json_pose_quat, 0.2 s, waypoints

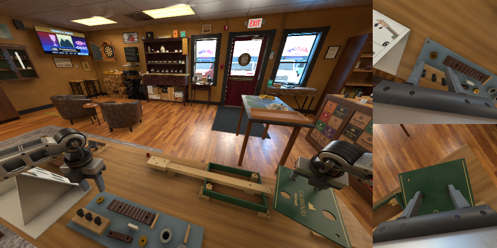R 528 -366 112, 38 -19 -90, -45 -89 0, 64. L 371 407 102, 0 -1 -100, 13 -99 0, 50. Base. Camera 130 17 515, 88 16 -44, 18 -98 0
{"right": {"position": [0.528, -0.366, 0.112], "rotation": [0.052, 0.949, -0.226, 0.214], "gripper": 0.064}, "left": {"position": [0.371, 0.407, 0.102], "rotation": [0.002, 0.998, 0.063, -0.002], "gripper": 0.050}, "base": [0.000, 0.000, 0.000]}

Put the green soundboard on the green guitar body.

{"right": {"position": [0.532, -0.326, 0.112], "rotation": [0.071, 0.919, -0.329, 0.206], "gripper": 0.054}, "left": {"position": [0.372, 0.407, 0.102]}}
